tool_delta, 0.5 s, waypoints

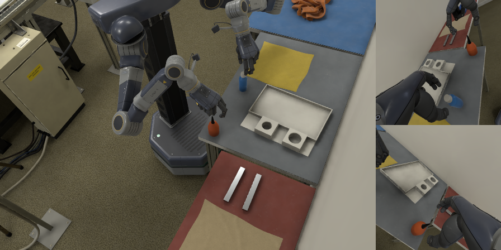R -32 971 717, 0 100 0, 90 0 -43, 71, tips 15 6 125, 23 95 126, 6 89 125, -10 40 66, -21 39 60. L 113 992 945, 0 100 0, -32 0 95, 54, tips 15 -12 125, 23 -81 126, 6 -81 125, -10 -40 65, -21 -39 59. Base. Camera 1135, -10 82 56, 99 13 0

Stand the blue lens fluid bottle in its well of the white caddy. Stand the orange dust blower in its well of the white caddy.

R504502510500500500496t500502500i500494500m500497500r500500500l501500500 L500500500500500500504t500502500i500498500m500497501r499500501l500501501 B500500500
